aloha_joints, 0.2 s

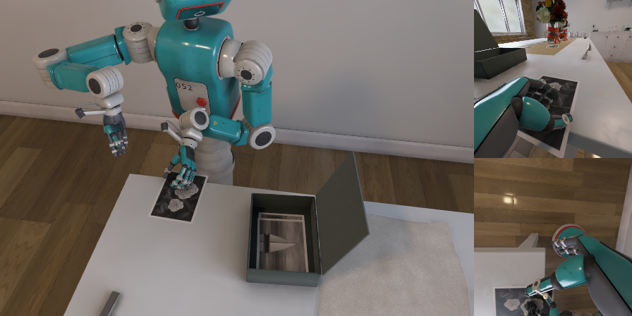R joints 87 55 -71 135 -100 92 30, 320 -96 75, 55 54 -64, -38 -52 -77, 63, tips 10 -7 82, 14 68 83, 2 69 83, -8 69 81, -19 68 68. L joints 2 10 -47 136 -50 -79 106, 320 32 19, 69 -43 -59, -60 -79 -13, 32, tips 10 -10 82, 14 -52 83, 2 -52 83, -9 -51 80, -17 -53 72. Torso joints 208. Camera 872 388 728, -67 -23 -71, -32 95 0
[0.042, 0.173, -0.816, 2.380, -0.877, -1.372, 1.842, 0.51, 0.010, -0.010, 0.082, 0.014, -0.052, 0.083, 0.002, -0.052, 0.083, -0.009, -0.051, 0.080, -0.017, -0.053, 0.072, 1.523, 0.955, -1.245, 2.365, -1.741, 1.602, 0.519, 1.00, 0.010, -0.007, 0.082, 0.014, 0.068, 0.083, 0.002, 0.069, 0.083, -0.008, 0.069, 0.081, -0.019, 0.068, 0.068, 0.208]

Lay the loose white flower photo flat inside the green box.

[0.015, 0.168, -0.840, 2.389, -0.908, -1.374, 1.853, 0.51, 0.010, -0.010, 0.082, 0.014, -0.053, 0.083, 0.002, -0.052, 0.083, -0.008, -0.052, 0.080, -0.024, -0.051, 0.072, 1.523, 0.955, -1.244, 2.364, -1.740, 1.602, 0.519, 1.00, 0.010, -0.007, 0.081, 0.014, 0.069, 0.082, 0.003, 0.068, 0.083, -0.008, 0.069, 0.081, -0.018, 0.067, 0.068, 0.208]
